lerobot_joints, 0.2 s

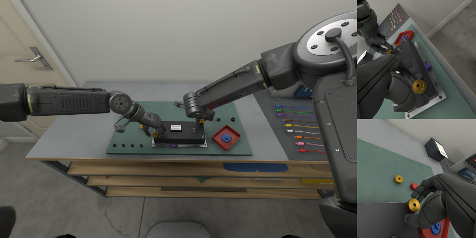R joints 114 12 -136 104 73 -68 133, 530 -101 91, 0 0 -100, 78 -62 0, 32, tips 12 17 104, 20 61 105, 5 62 105, -8 35 49, -19 34 45. L joints 102 45 -121 109 116 -36 -41, 457 100 89, 1 2 -100, -8 100 2, 32, tips 12 -17 105, 20 -60 105, 6 -61 105, -8 -35 49, -18 -34 45. Torso joints 741. Base. Head 0 49. Camera 132 2 558, 66 0 -75, 0 -100 0
{"right_j1.pos": 114.5, "right_j2.pos": 12.4, "right_j3.pos": -136.2, "right_j4.pos": 104.1, "right_j5.pos": 72.8, "right_j6.pos": -68.4, "right_j7.pos": 132.8, "right_grip.pos": 39, "right_thumb_x.pos": 12.3, "right_thumb_y.pos": 17.0, "right_thumb_z.pos": 104.3, "right_index_x.pos": 19.6, "right_index_y.pos": 61.0, "right_index_z.pos": 104.9, "right_middle_x.pos": 4.7, "right_middle_y.pos": 61.7, "right_middle_z.pos": 105.1, "right_ring_x.pos": -8.2, "right_ring_y.pos": 35.1, "right_ring_z.pos": 49.3, "right_little_x.pos": -18.6, "right_little_y.pos": 34.0, "right_little_z.pos": 45.0, "left_j1.pos": 102.1, "left_j2.pos": 45.4, "left_j3.pos": -120.8, "left_j4.pos": 108.6, "left_j5.pos": 115.6, "left_j6.pos": -35.6, "left_j7.pos": -41.2, "left_grip.pos": 39, "left_thumb_x.pos": 12.3, "left_thumb_y.pos": -16.6, "left_thumb_z.pos": 105.0, "left_index_x.pos": 20.2, "left_index_y.pos": -60.5, "left_index_z.pos": 105.4, "left_middle_x.pos": 5.5, "left_middle_y.pos": -61.3, "left_middle_z.pos": 105.5, "left_ring_x.pos": -8.4, "left_ring_y.pos": -35.0, "left_ring_z.pos": 49.0, "left_little_x.pos": -18.4, "left_little_y.pos": -34.0, "left_little_z.pos": 44.6, "t1.pos": 741.1, "forward.pos": 0.0, "left.pos": 0.0, "turn_left.pos": 0.0, "pan.pos": 0.1, "tilt.pos": 48.7}

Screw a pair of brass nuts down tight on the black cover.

{"right_j1.pos": 113.1, "right_j2.pos": 21.8, "right_j3.pos": -134.1, "right_j4.pos": 110.8, "right_j5.pos": 56.9, "right_j6.pos": -60.7, "right_j7.pos": 117.6, "right_grip.pos": 41, "right_thumb_x.pos": 12.5, "right_thumb_y.pos": 16.8, "right_thumb_z.pos": 104.4, "right_index_x.pos": 19.3, "right_index_y.pos": 62.8, "right_index_z.pos": 105.0, "right_middle_x.pos": 4.7, "right_middle_y.pos": 62.4, "right_middle_z.pos": 105.0, "right_ring_x.pos": -8.3, "right_ring_y.pos": 33.7, "right_ring_z.pos": 53.2, "right_little_x.pos": -18.0, "right_little_y.pos": 33.4, "right_little_z.pos": 46.7, "left_j1.pos": 111.9, "left_j2.pos": 44.0, "left_j3.pos": -133.3, "left_j4.pos": 118.2, "left_j5.pos": 81.6, "left_j6.pos": -22.2, "left_j7.pos": 13.9, "left_grip.pos": 41, "left_thumb_x.pos": 12.5, "left_thumb_y.pos": -15.7, "left_thumb_z.pos": 105.0, "left_index_x.pos": 20.2, "left_index_y.pos": -60.9, "left_index_z.pos": 105.4, "left_middle_x.pos": 5.5, "left_middle_y.pos": -61.9, "left_middle_z.pos": 105.4, "left_ring_x.pos": -8.5, "left_ring_y.pos": -34.5, "left_ring_z.pos": 52.7, "left_little_x.pos": -18.3, "left_little_y.pos": -33.5, "left_little_z.pos": 47.7, "t1.pos": 741.6, "forward.pos": 0.2, "left.pos": 0.0, "turn_left.pos": 0.0, "pan.pos": 0.0, "tilt.pos": 48.7}
